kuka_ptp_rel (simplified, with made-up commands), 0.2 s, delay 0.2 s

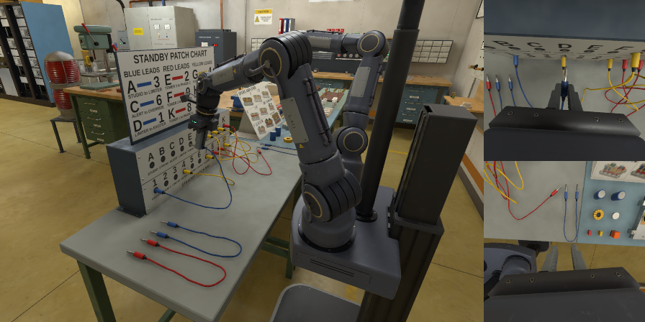R joints -19 -3 -35 82 -21 95 -27, 341 -422 311, 0 0 -100, 14 -99 0, 25. L joints -36 31 -16 85 -18 58 25, 531 75 194, 27 -2 -96, -5 -100 0, 13. Torso joints 524. Base. Camera 19 797 544, 39 -81 -43, -90 -44 1

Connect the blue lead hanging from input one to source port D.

L: PTP_REL {A1 0.51, A2 1.18, A3 -0.01, A4 -0.98, A5 0.23, A6 -0.02, A7 -0.06}
L: GRIP(0.0)
